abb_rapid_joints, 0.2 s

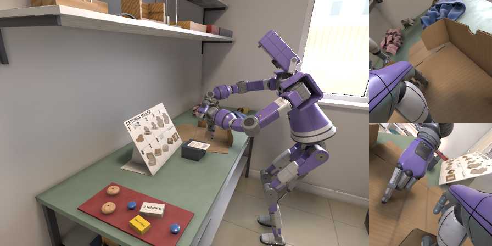R joints 101 32 -89 61 120 -48 -69, 623 -89 866, 14 10 -99, 19 97 12, 29, tips 17 16 107, 16 78 107, 6 44 74, -10 40 66. L joints 74 23 -54 77 76 -69 -49, 528 17 813, 1 -1 -100, -9 100 -1, 72, tips 15 13 123, 15 -104 124, 6 -44 75, -10 -40 66. Torso joints 424. Base. Camera 431 1452 1410, 20 -92 -34, -98 -22 2
T_ROB_R: MoveAbsJ [100.9,31.6,-88.6,61.4,119.6,-47.9,-69.1], vmax, fine, tool0;
T_ROB_R: g_MoveTo 29.4;
T_ROB_R: Set_thumb [17.3,16.4,107.0];
T_ROB_R: Set_index [15.9,78.0,107.2];
T_ROB_R: Set_middle [6.0,43.5,74.3];
T_ROB_R: Set_ring [-10.1,40.1,65.7];
T_ROB_L: MoveAbsJ [74.4,22.7,-53.6,77.0,76.2,-68.6,-49.4], vmax, fine, tool0;
T_ROB_L: g_MoveTo 71.6;
T_ROB_L: Set_thumb [14.8,12.5,122.9];
T_ROB_L: Set_index [15.3,-104.1,124.0];
T_ROB_L: Set_middle [6.1,-44.0,74.6];
T_ROB_L: Set_ring [-9.8,-40.2,65.9];
Set_torso [423.6];
Set_base [0.0,0.0,0.0];

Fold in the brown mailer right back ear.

T_ROB_R: MoveAbsJ [100.0,28.1,-89.6,59.9,118.7,-45.4,-67.8], vmax, fine, tool0;
T_ROB_R: g_MoveTo 29.2;
T_ROB_R: Set_thumb [16.3,16.4,107.0];
T_ROB_R: Set_index [15.9,78.2,107.2];
T_ROB_R: Set_middle [6.0,43.5,73.7];
T_ROB_R: Set_ring [-10.1,39.8,64.9];
T_ROB_L: MoveAbsJ [73.5,21.9,-54.2,74.5,76.1,-67.7,-51.4], vmax, fine, tool0;
T_ROB_L: g_MoveTo 56.7;
T_ROB_L: Set_thumb [13.8,-10.9,127.6];
T_ROB_L: Set_index [16.9,-91.2,127.1];
T_ROB_L: Set_ring [-9.8,-40.2,65.8];
Set_base [0.1,-0.3,0.0];
